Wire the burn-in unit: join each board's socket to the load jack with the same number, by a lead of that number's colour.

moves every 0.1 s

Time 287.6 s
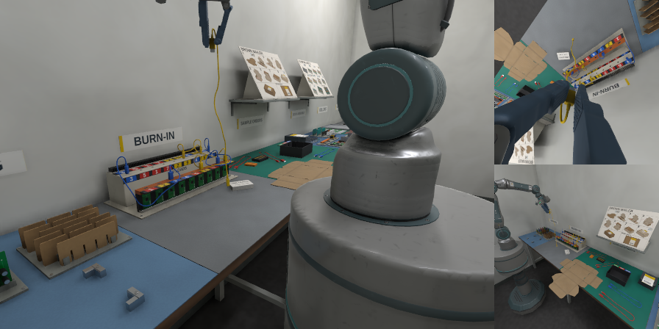C515 R473475452494591541400495497014e546405362

hold
R503499500
R506499501501501500500
R512499504500503500500
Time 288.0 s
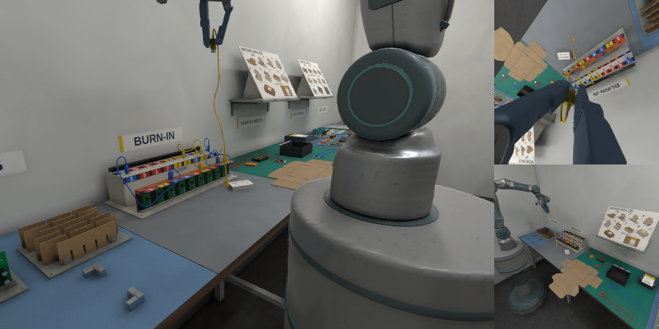C515 R474475453495591541400495498014e546405362

R517500506500504500500
R522500508500505499500
R525500510500506499500
R528500511500506499500
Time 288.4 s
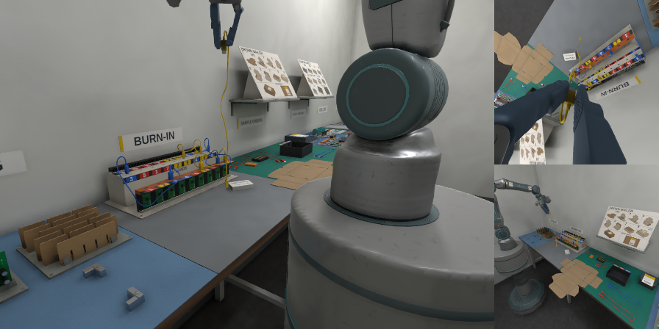C515 R482475456498591541400496505014e548405362

R529501511500506500500
R529501511500507500500
R528500511500507499500
R528501511500507499500
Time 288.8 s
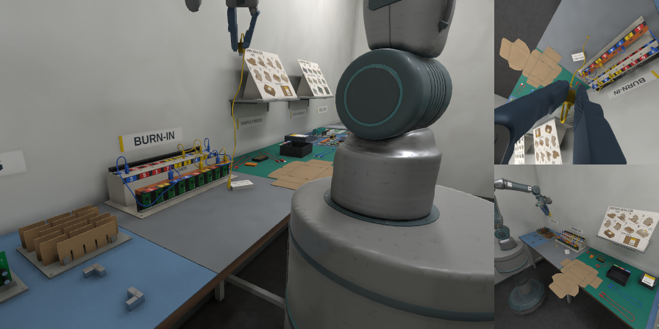C515 R494476462502591541401496514014e549405361

R528501510500507499500
R526503508500506499500
R523506504500505499500
R517513497
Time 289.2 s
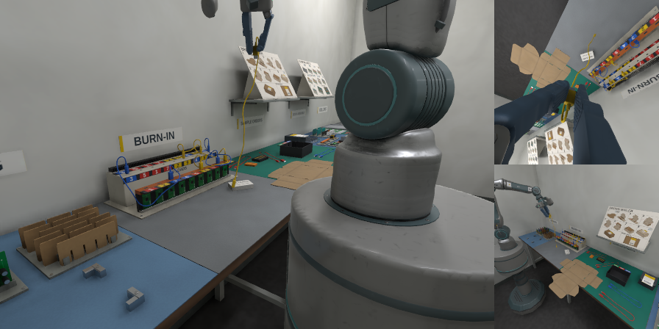C515 R504478466506592540403497523014e550405361

R511519489500500500500
R503526480500496500500
R496532474500492500500
R489539472500488500500
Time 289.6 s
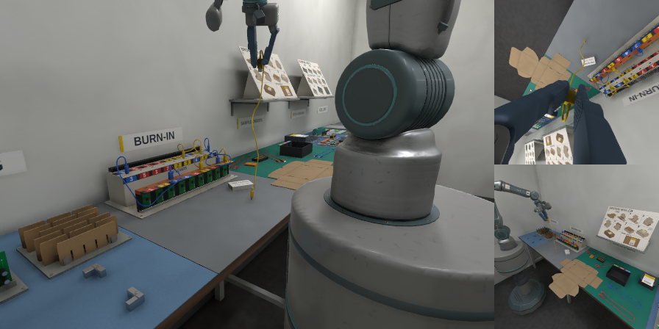C515 R506489459505591540402497518014e553405357

R484542472500484500500
R479545474499479500500
R474547477499476501500
R467549482498475501500
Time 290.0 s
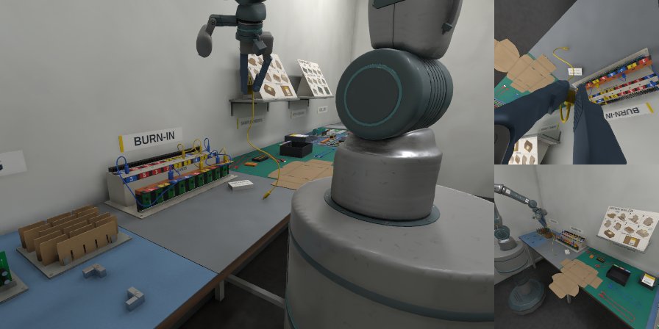C515 R497509449494592540401498490014e552405357

R462548486498474501500
R456547491498474501500
R453545495499475501500
R449544500500476500500
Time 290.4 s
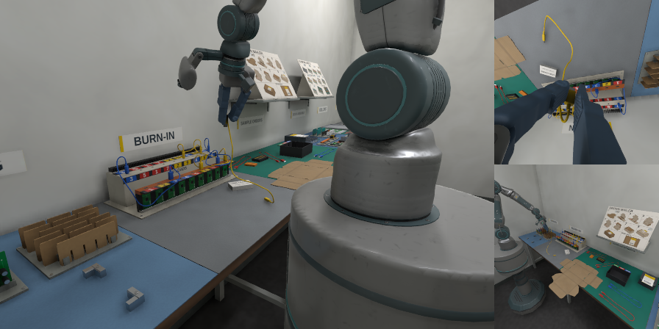C515 R480529445480592533411497454014e540407371

R446542504500477500500
R445539509500478500500
R444537512500479501500
R443535515500480501500
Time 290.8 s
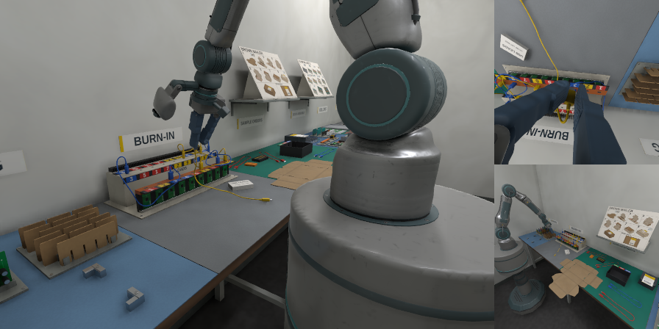C515 R457547448472593525430498429014e521416388

R443533516501481501500
R447531515501483502500
R453529513501486503500
R464524509501490502500
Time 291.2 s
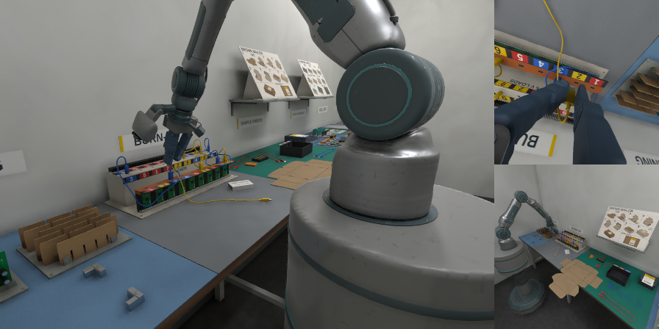C515 R435561454466592517450497414014e505430400

R475520506501494502500
R486515503
R494512502500499501500
R498509500
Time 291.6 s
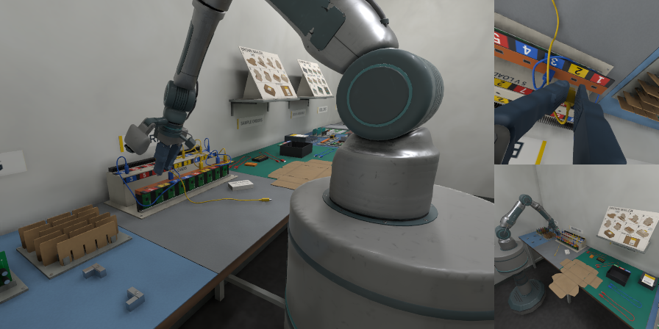C515 R427569455464592516455497411014e499438404

R500507500
R500505499
hold
R501500499
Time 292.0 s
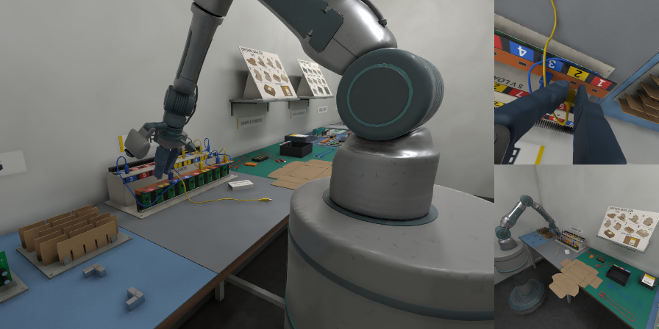C515 R427571456463592516455497411014e497439405

hold
hold
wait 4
R501500499
R502501498
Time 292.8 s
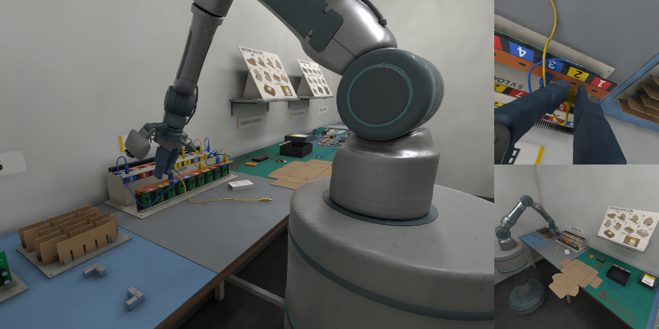C515 R427572456463592516455497411014e497439405

R503503497
R503504498
R502505499500499500500
R499504500
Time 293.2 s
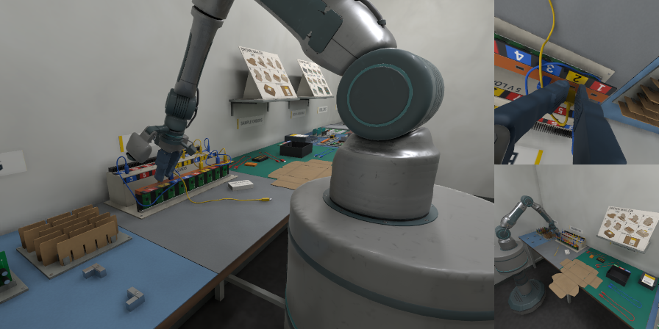C515 R428574455463592515455497411014e497440406

R498503500
R498503499
R499502498
R500500498
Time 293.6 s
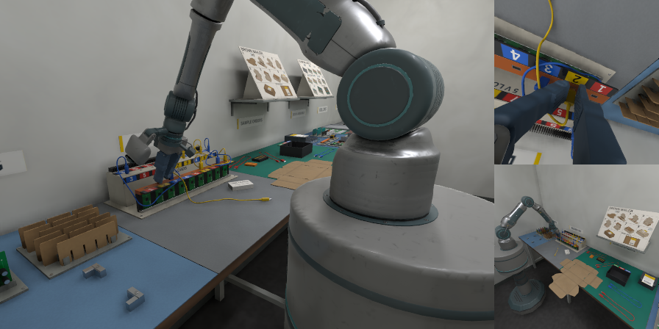C515 R427575455463592516455497411014e496442407

R502500500
R502501501
R502501500
R501502499
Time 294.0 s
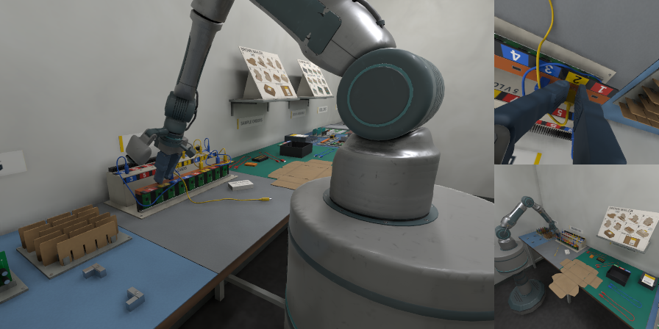C515 R427575455463592515456497410014e496442407

R501503499
R501504499
R501504499
hold
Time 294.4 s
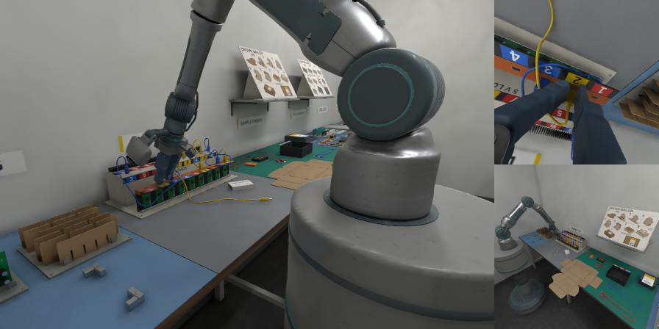C515 R427576455463592516456497410014e496442407

hold
hold
R501504499
R501506499
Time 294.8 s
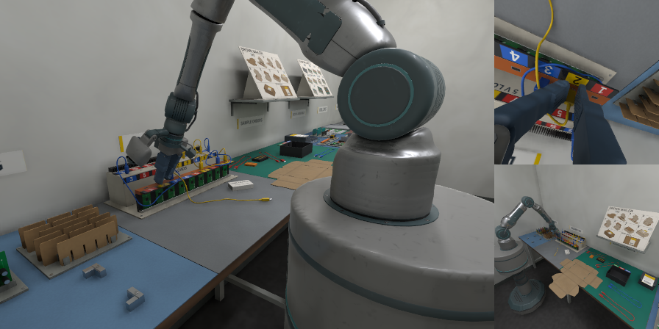C515 R427576455463591516455497410014e496442407

R501508499
R501510499
R501511499
R501510499
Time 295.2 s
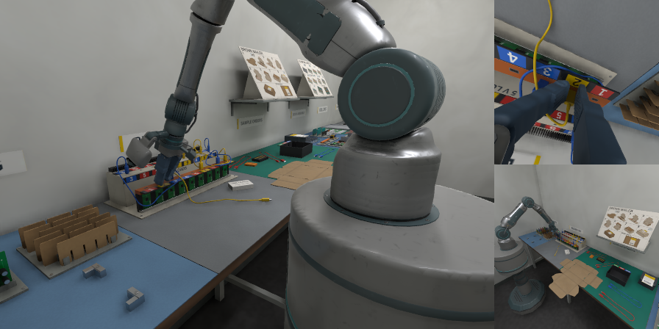C515 R427577455463591516455497410014e495443407

R501511498498500498500
R501512498496500494500
R503512497495500491500
R503512498496500492500
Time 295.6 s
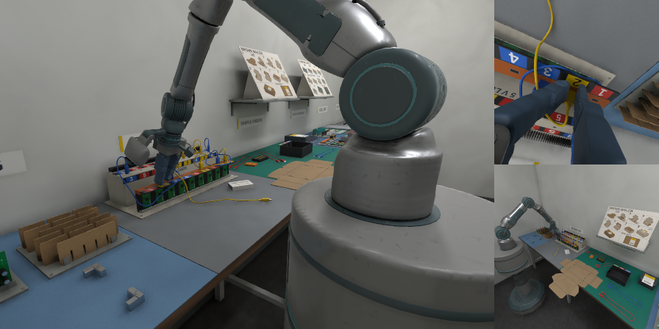C515 R427577455469594513455498411014e494444408

R503512498497500495500
hold
hold
R502506498
R502502499498500497511
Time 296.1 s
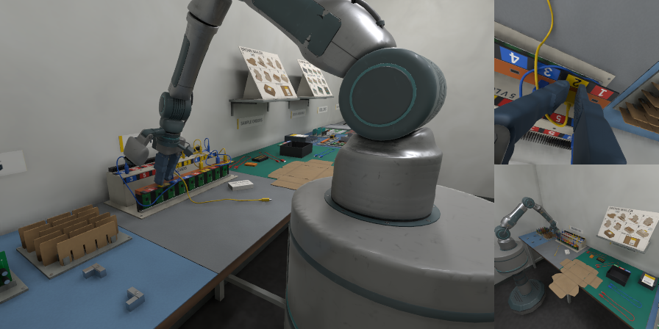C515 R427577455471595512455498411014e494444408

R501501499
hold
R502500500
hold
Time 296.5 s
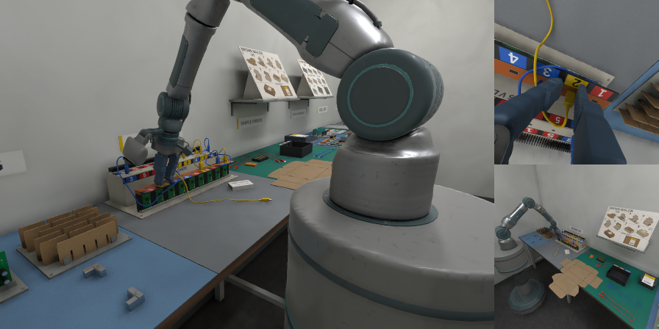C515 R427578455473596511455497411025e494445408

R502498500
R501497500
hold
R501497500
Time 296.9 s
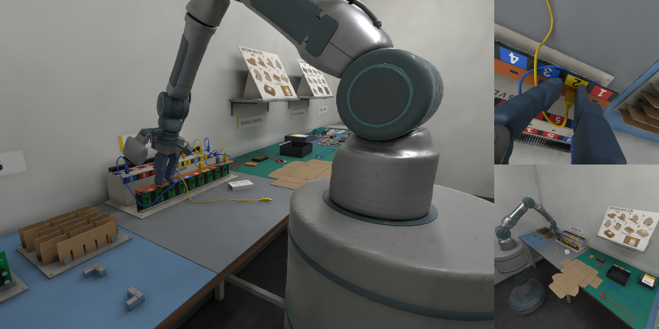C515 R427577455473596511455497411025e494444408

hold
hold
R502496499
R503495499
R505490497
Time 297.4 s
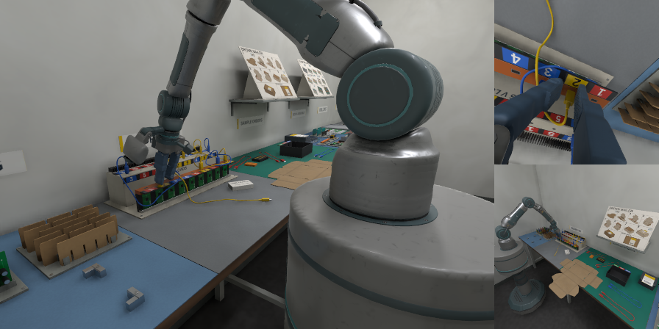C515 R428576455473596511455497411025e494444407

R508486496
R515480494500499499500
R524476493499498497500
R536472494498497493500
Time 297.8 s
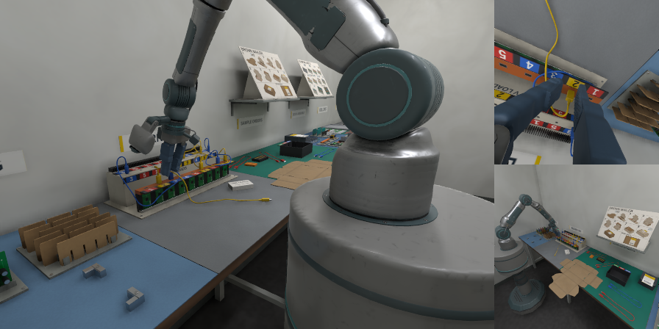C515 R436568453475596509457498410025e499437404

R547472496498495490497
R556476499497493486500
R562482501497491482500
R565490505496489476500
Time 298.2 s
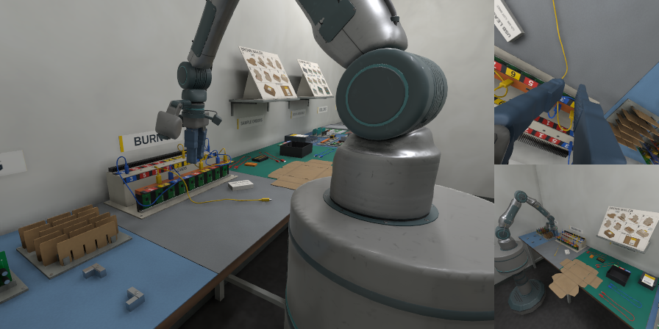C515 R459559453495600504467503405022e509428401

R566499508495488471500
R566507512495486466500
R566513515495485461500
R565515516495485457500
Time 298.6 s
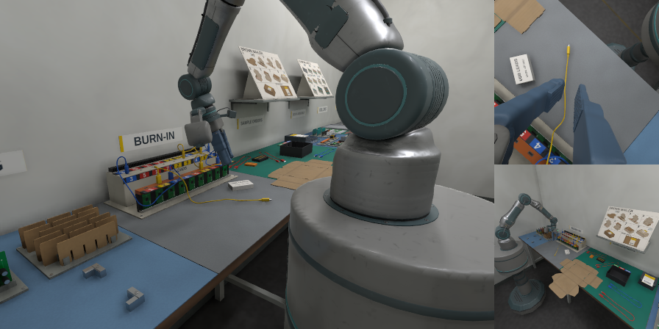C515 R487562459542591501490506401022e506434408

R563516517495486456500
R557518516496487458500
R549520513496489462500
R537524509496492470500
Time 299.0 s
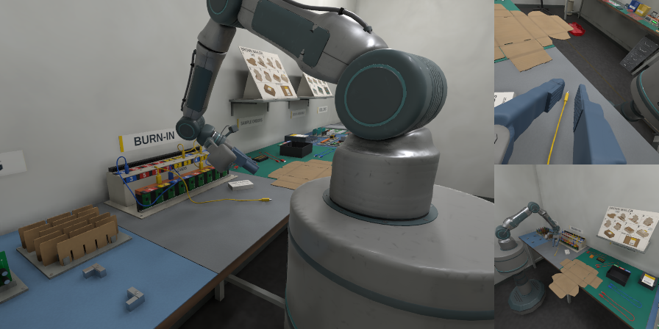C515 R509570465584555506509499400022e495456419

R526529506497495479500
R517533502497497487500
R511534500498499493500
R506530499498500497500
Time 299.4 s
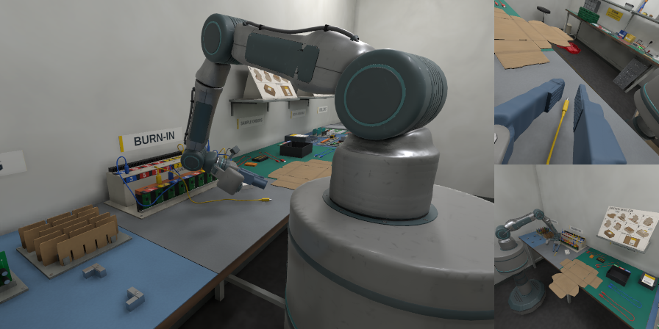C515 R515584467591540507511493401022e490475426

R504524499
R503516498499500500500
R502509498
R501503499500500500500
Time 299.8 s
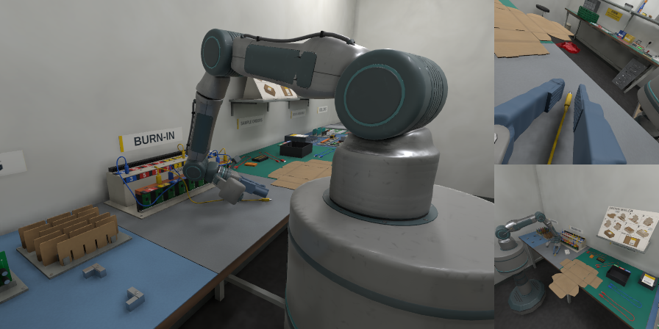C515 R516591467592539506510491401022e489483428

hold
R500499499
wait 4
R499498499
hold
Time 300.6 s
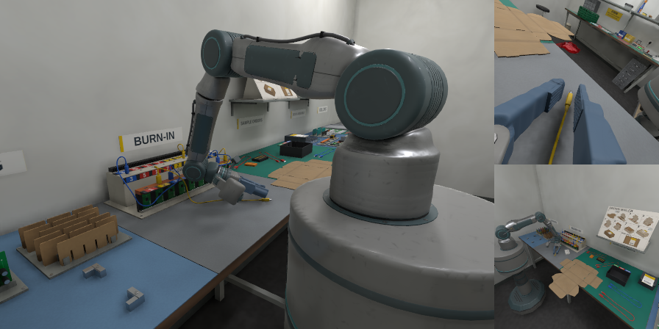C515 R516591467592539506510491401022e489483428

hold
hold
R501500498500501500500
R502502498500502500500
R503504499500503499500
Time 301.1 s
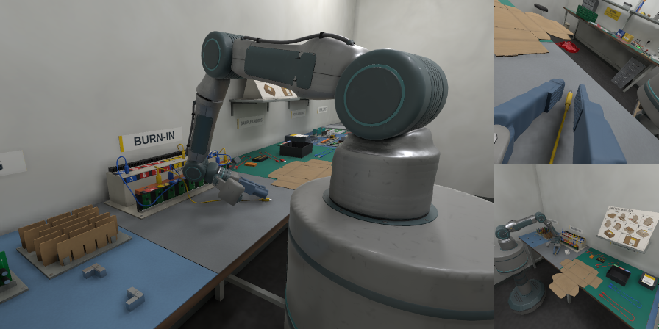C515 R516592467592539504509491401022e489484429

R502504499
R500504499
R500504499
R501505498
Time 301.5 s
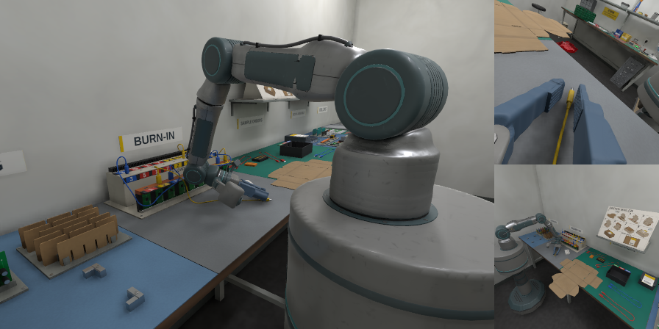C515 R516594467592538503507491401022e489487430

R501505499
R500505499
R500498499
hold
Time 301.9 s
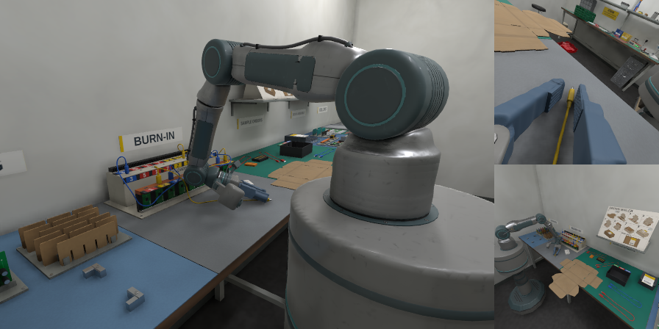C515 R516595467592538503507492401022e489488430

hold
hold
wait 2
R502499499
R503499499500499501500
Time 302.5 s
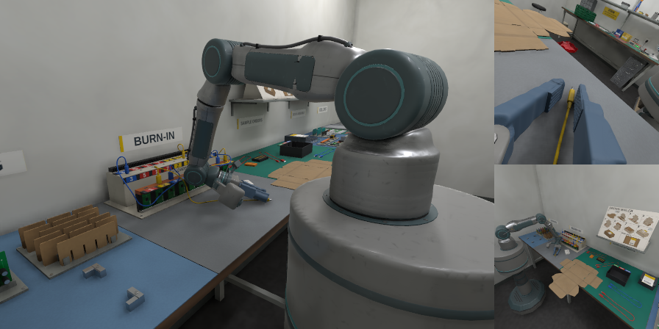C515 R517595467592539504508491401022e489487430

R503499499
R502499500
hold
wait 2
R500499499500500500478
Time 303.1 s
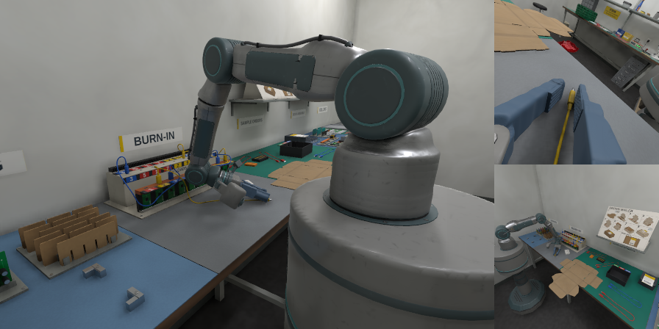C515 R517595467592539504508491401022e489487430

hold
hold
hold
hold
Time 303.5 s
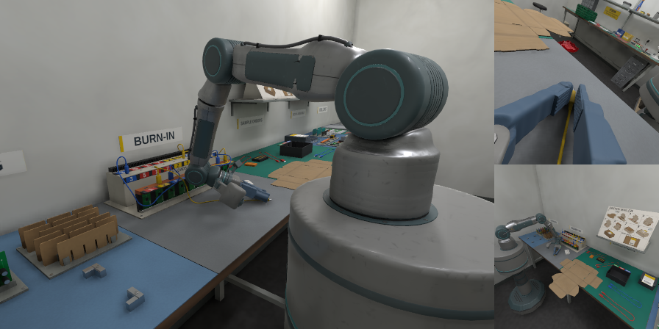C515 R517595467592539504508491401009e489487430

hold
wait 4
R500495498
R500491498501500501500
R498484498502501502500
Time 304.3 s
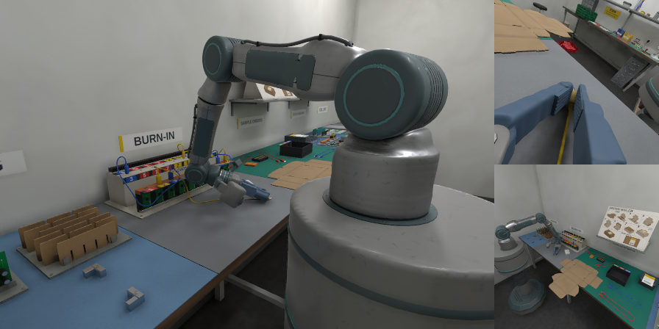C515 R517593467592540504508491401008e489485430

R494476497504502504500
R487466493507504510500
R479459490512506516500
R470454488516509523500
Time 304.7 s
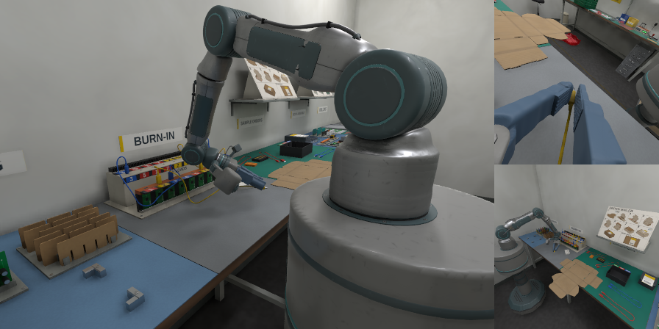C515 R512581465586552505504503400008e492467424

R462453488519513528500
R454457492521515531500
R447462498521517532500
R440468504519517533500
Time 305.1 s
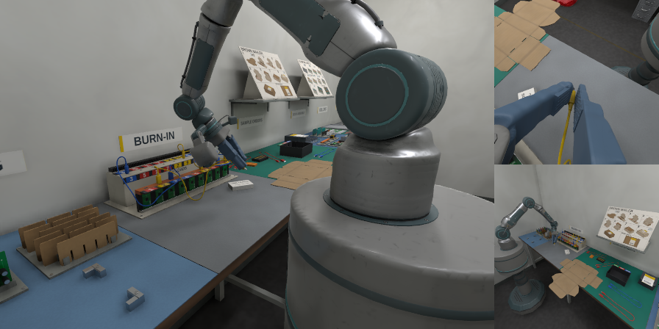C515 R493563462558581510477528407008e501441410

R435473510517517533500
R433476514515517532500
R432478517513518531500
R435481522511518530500
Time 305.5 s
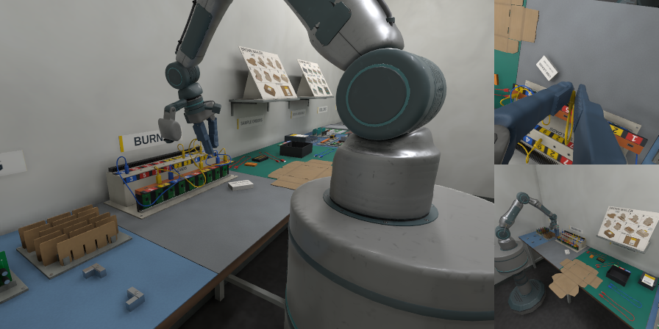C515 R466553467521596520441529424008e505432403

R439484528509517528500
R446489536508517525500
R453495543507516523500
R462503547506514519500
